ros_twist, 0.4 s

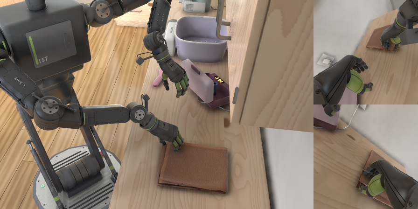R 471 254 28, 1 13 -99, 69 72 10, 31, tips 15 24 124, 21 69 126, 4 70 125, -12 71 122, -27 72 109. L 337 374 146, -1 10 -100, -99 -17 -1, 46, tips 15 -16 124, 21 -77 126, 4 -78 125, -12 -78 122, -27 -80 109. Camera 1118 -301 991, -59 45 -67, 60 80 0

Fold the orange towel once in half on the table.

right_twist: {linear: {x: 0.002, y: 0.002, z: 0.003}, angular: {x: -0.04, y: 0.03, z: 0.00}}
right_gripper: {position: 0.025}
right_thumb: {thumb_x: -0.001, thumb_y: 0.011, thumb_z: 0.000}
right_index: {index_x: 0.000, index_y: -0.012, index_z: -0.001}
right_middle: {middle_x: 0.000, middle_y: -0.011, middle_z: 0.000}
right_ring: {ring_x: 0.000, ring_y: -0.014, ring_z: 0.000}
right_little: {little_x: 0.000, little_y: -0.026, little_z: 0.000}
left_twist: {linear: {x: 0.000, y: 0.000, z: 0.000}, angular: {x: 0.00, y: 0.00, z: 0.00}}
left_gripper: {position: 0.046}
left_thumb: {thumb_x: 0.000, thumb_y: 0.000, thumb_z: 0.000}
left_index: {index_x: 0.000, index_y: 0.000, index_z: 0.000}
left_middle: {middle_x: 0.000, middle_y: 0.000, middle_z: 0.000}
left_ring: {ring_x: 0.000, ring_y: 0.000, ring_z: 0.000}
left_little: {little_x: 0.000, little_y: 0.000, little_z: 0.000}
